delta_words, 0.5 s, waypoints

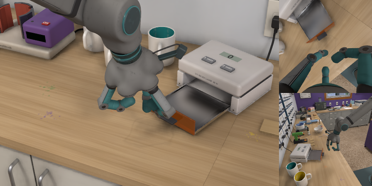R 3 619 845, 19 93 30, -30 35 -89, 19, tips 0 0 179, 25 14 132, -25 15 133. Camera 712, -1 57 82, 100 2 0

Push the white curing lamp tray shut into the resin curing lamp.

R right 16 down 53 away 14 tipaway 1 tipright 1 open 1t500500500i500500500m500500500
